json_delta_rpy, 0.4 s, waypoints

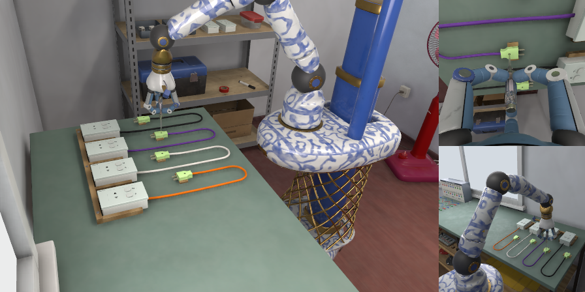R 541 -118 96, 5 -7 -100, 81 -58 8, 8, tips 0 -13 132, 9 5 131, -11 5 131. Base. Camera 831 964 686, -36 -76 -54, -92 40 5

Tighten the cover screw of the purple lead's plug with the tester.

{"arm": {"position": {"x": -1.0, "y": -0.1, "z": 2.8}, "rotation": {"roll": 0.0, "pitch": 0.1, "yaw": -0.9}, "grip": 0.00, "thumb": {"thumb_x": -1.0, "thumb_y": 15.0, "thumb_z": -10.9}, "index": {"index_x": -11.9, "index_y": -9.1, "index_z": -10.1}, "middle": {"middle_x": 20.0, "middle_y": -15.0, "middle_z": -22.2}}, "base": {"forward": 0.0, "left": 0.1, "turn_left": 0.0}}
